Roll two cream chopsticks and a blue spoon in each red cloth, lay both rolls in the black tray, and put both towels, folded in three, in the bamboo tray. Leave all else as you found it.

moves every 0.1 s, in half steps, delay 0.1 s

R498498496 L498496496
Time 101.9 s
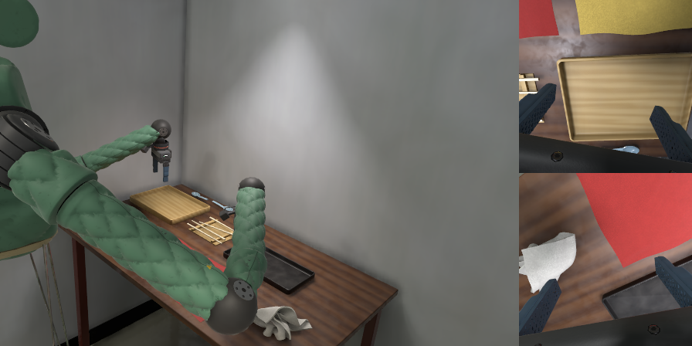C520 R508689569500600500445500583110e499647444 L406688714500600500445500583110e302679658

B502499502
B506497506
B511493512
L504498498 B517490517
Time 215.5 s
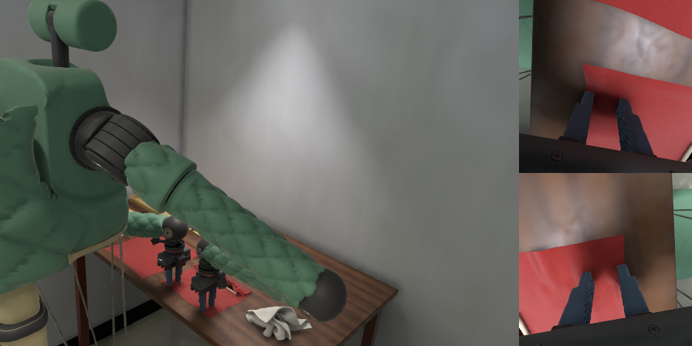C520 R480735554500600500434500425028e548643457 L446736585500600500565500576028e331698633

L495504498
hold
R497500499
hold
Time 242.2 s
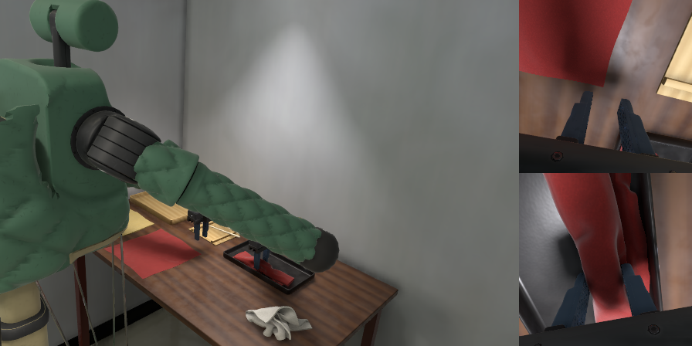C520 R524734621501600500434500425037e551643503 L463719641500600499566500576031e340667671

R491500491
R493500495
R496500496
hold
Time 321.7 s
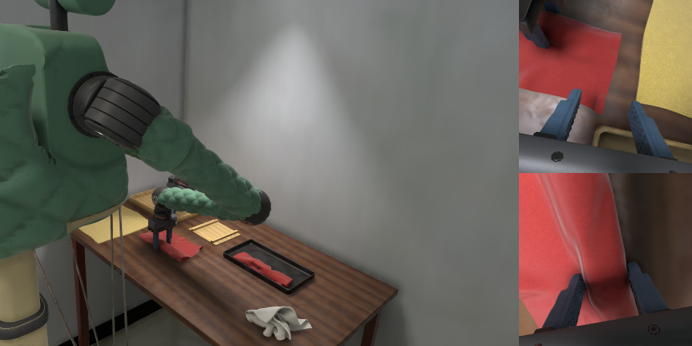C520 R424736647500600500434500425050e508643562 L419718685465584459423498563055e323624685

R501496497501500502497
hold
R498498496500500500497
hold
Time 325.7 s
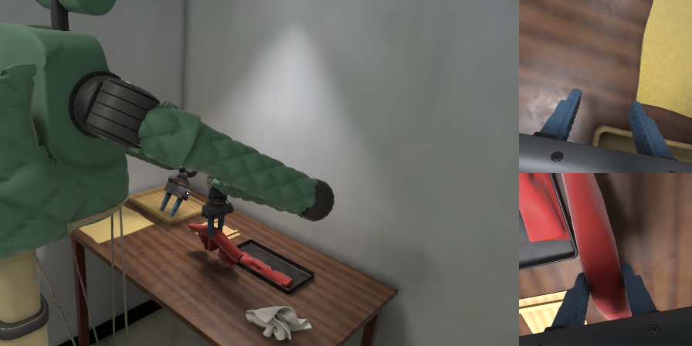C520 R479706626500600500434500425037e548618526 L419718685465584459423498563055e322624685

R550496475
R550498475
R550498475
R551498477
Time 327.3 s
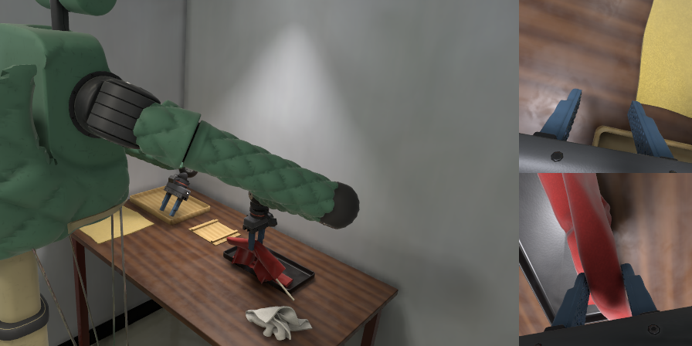C520 R517708612500600500434500425037e558609500 L419718685465584459423498563055e322624685

hold
hold
hold
R499498498
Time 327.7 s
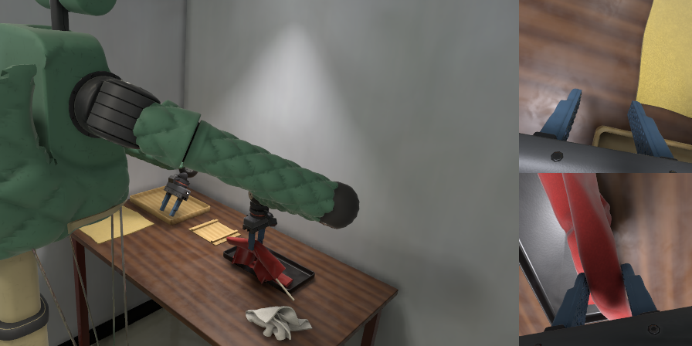C520 R517708612500600500434500425037e558608500 L419718685465584459423498563055e322624685

hold
R498498496
hold
hold
hold
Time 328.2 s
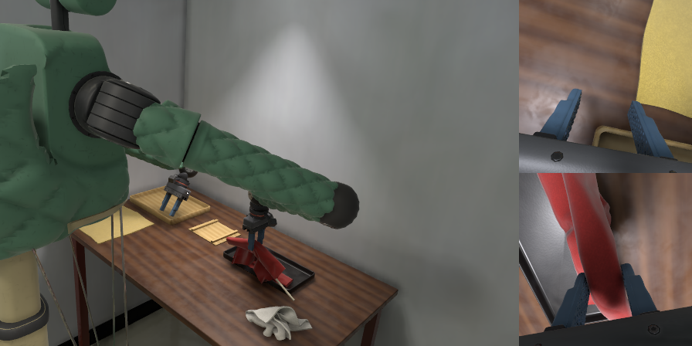C520 R516708612500600500434500425037e558609500 L419718685465584459423498563055e322624685

R500506500
R503516501e495506521
R506522504
R508524507
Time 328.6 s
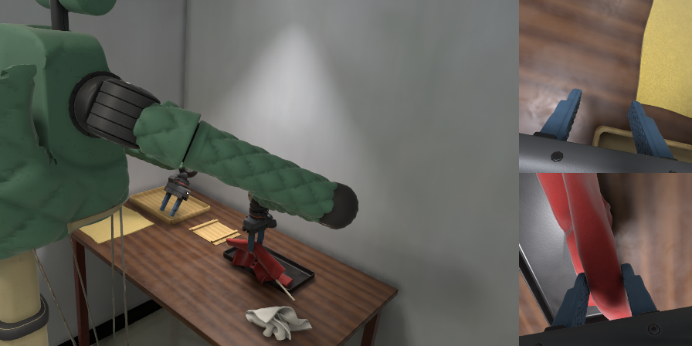C520 R517710612500600500434500425037e558609501 L419718685465584459423498563055e322624685

R509522509
R512516512
R515512517
R519508520
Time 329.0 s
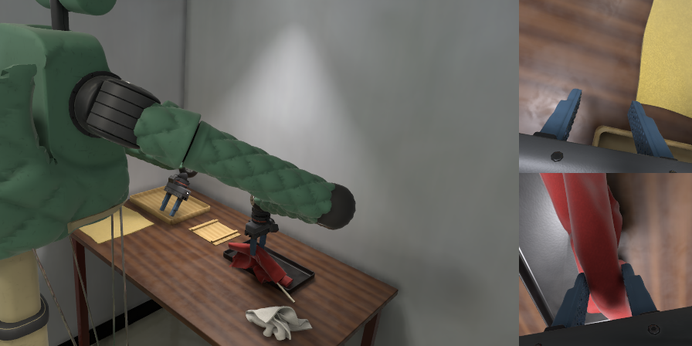C520 R519715614500600500434500425037e556611503 L419718685465584459423498563055e322624685

R520506522
R522506522
R520506523
R520504523
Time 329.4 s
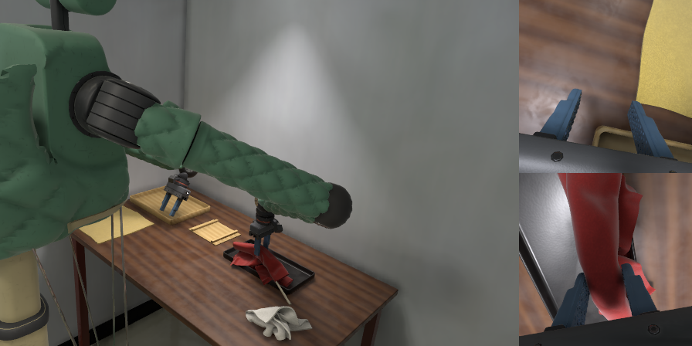C520 R524718620500600500434500425037e555612507 L419718685465584459423498563055e322624685

R520504522
R520504522
R519504520
R517502516e493502530
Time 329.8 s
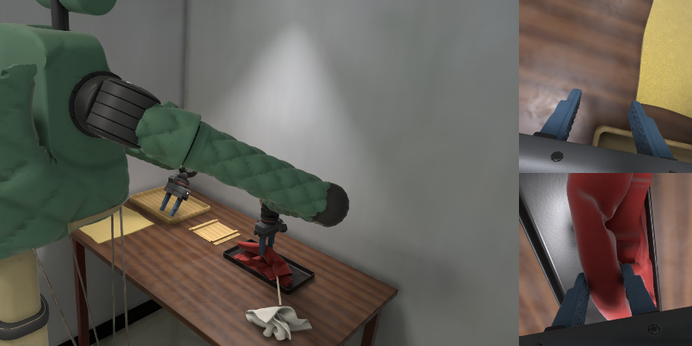C520 R528719625500600500434500425037e554613511 L419718685465584459423498563055e322624685

R514500511
R511498508
R504498503
hold
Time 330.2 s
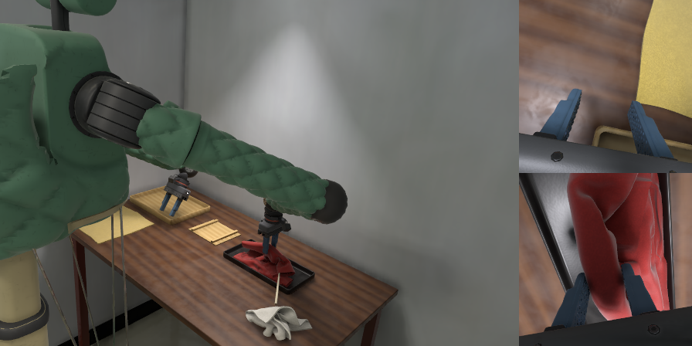C520 R531720628500600500434500425037e554613514 L419718686465584459423498563055e322624685

hold
hold
hold
hold
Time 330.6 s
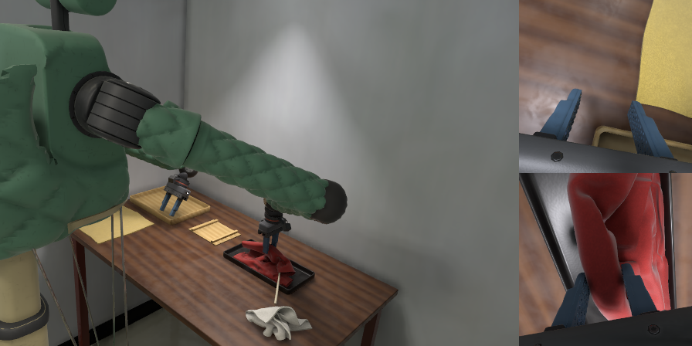C520 R531720628500600500434500425037e554613514 L419718685465584459423498563055e322624685

hold
hold
R496488502
R493478508
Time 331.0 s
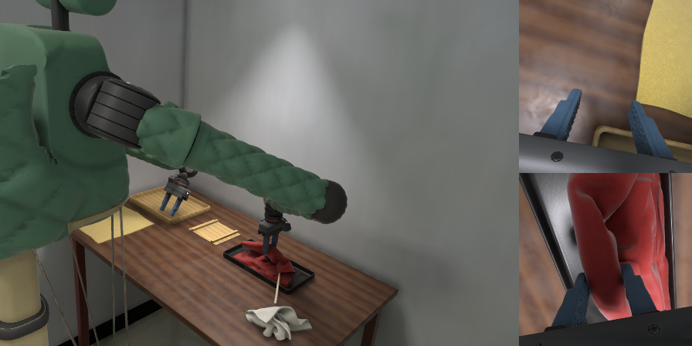C520 R531720629500600500434500425037e554613514 L419718686465584459423498563055e322624685

R488470512
R483466515
R478466520
R474468520
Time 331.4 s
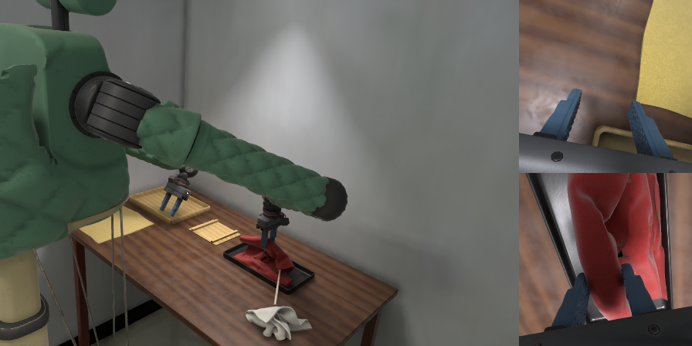C520 R529715632500600500434500425037e554611516 L419718685465584459423498563055e322624685

R469470518
R466472517
R463474516
R463480511e490498534
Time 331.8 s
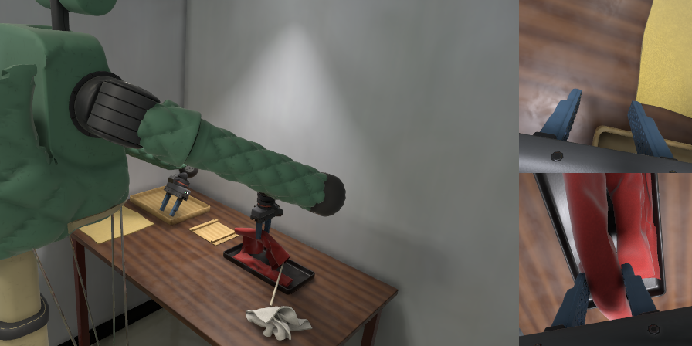C520 R522709636500600500434500425037e553610521 L419718686465584459423498563055e322624685

R465486506
R469490500
R468494489
R462494481
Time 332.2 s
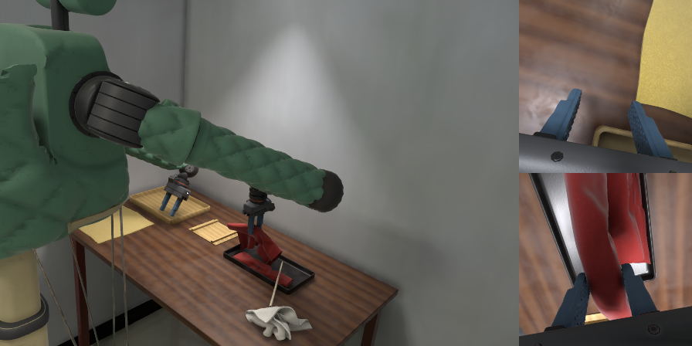C520 R515706639500600500434500425037e552610524 L419718686465584459423498563055e322624685

R458496474
R458496469
R464496469
R466498468
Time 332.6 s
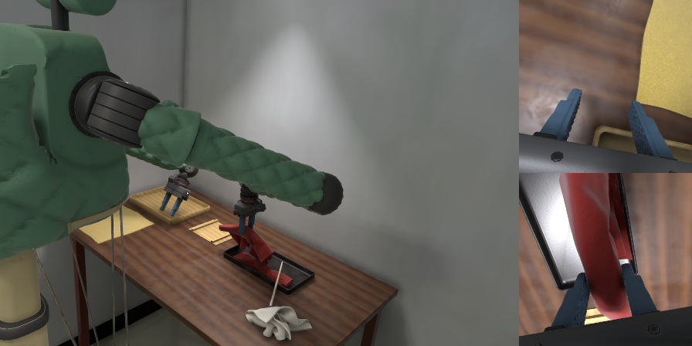C520 R506705634500600500434500425037e552611522 L419718685465584459423498563055e322624685

R468500467
R470500466e499504498
R470500466
R470502466
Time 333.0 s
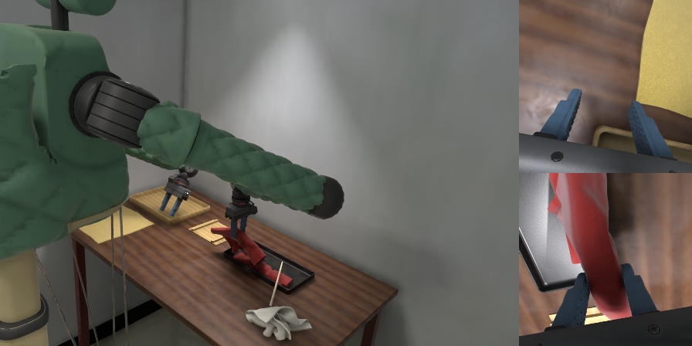C520 R499706627500600500434500425037e553612519 L419718685465584459423498563055e322624685

R472504467
R479502470
R484502477
R487502482
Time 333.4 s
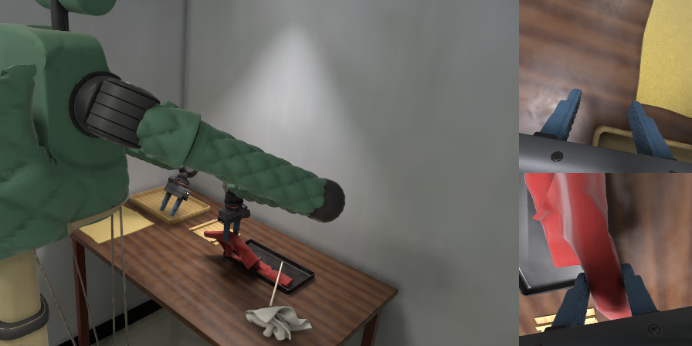C520 R493707621500600500434500425037e553614516 L419718685465584459423498563055e322624685

hold
hold
hold
hold
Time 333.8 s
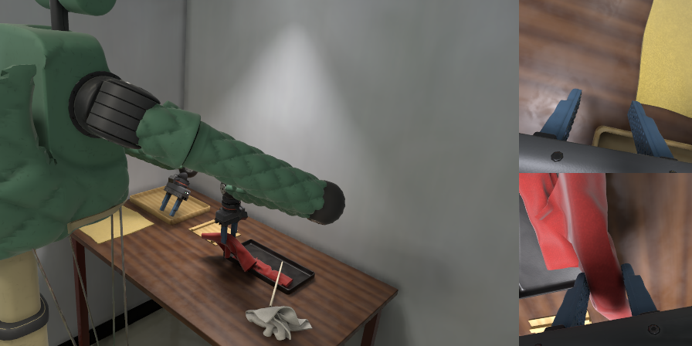C520 R491707619500600500434500425037e553614515 L419718686465584459423498563055e322624685

hold
hold
hold
hold
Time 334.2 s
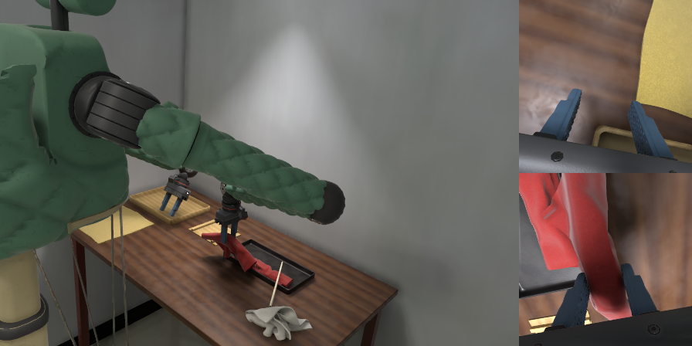C520 R491707619500600500434500425037e553614515 L419718685465584459423498563055e322624685

hold
hold
hold
hold
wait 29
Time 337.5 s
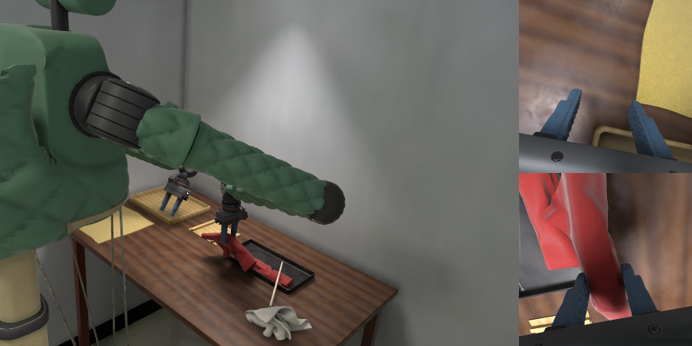C520 R491707619500600500434500425037e553614515 L419718685465584459423498563055e322624685

hold
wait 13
R492492488
R485488478
R480488472
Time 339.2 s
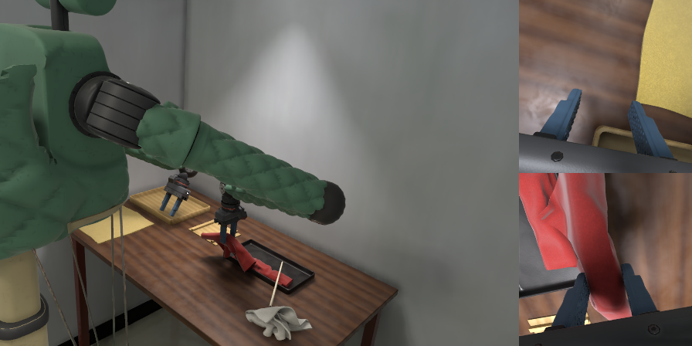C520 R490707618500600500434500425037e553614515 L419718686465584459423498563055e322624685

R473490469
R472498467
R476506469e497506499
R477516471
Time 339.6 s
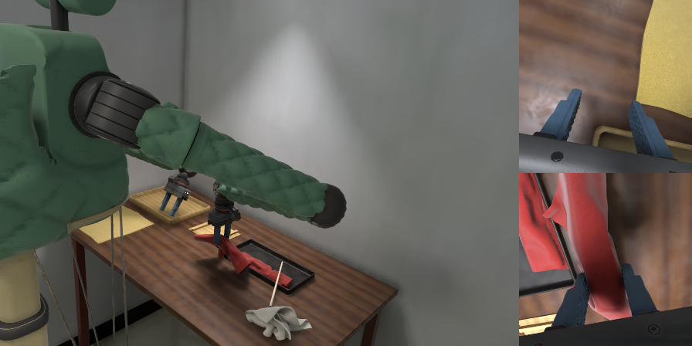C520 R484706612500600500434500425037e553615512 L419718685465584459423498563055e322624685

R480526472
R480534474
R484534477
R486534480
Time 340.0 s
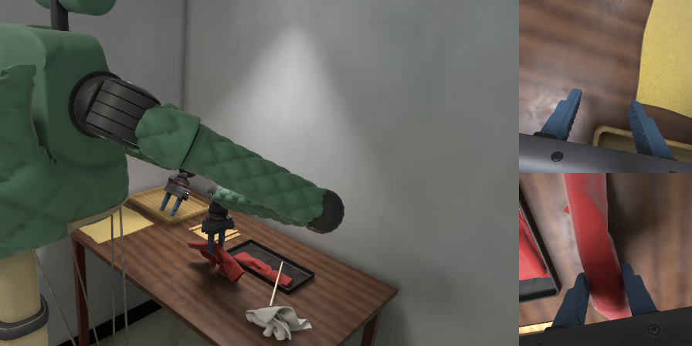C520 R480713607500600500434500425037e552618510 L419718686465584459423498563055e322624685

R488536484
R488536484
R488538484
R487536482
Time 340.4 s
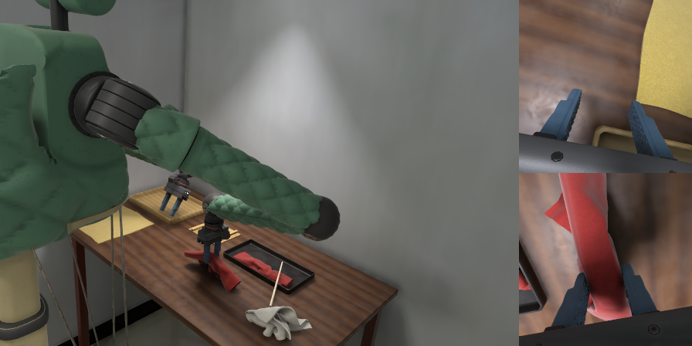C520 R477721603500600500434500425037e550623509 L419718686465584459423498563055e323624685

R486534480e489516505
R487530482
R488526484
R490520485
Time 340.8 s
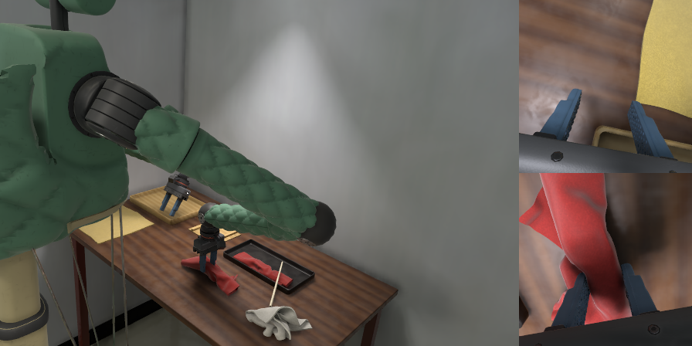C520 R474729600500600500434500425037e548627509 L419718686465584459423498563055e323624685

R492512488
hold
R498500496
hold
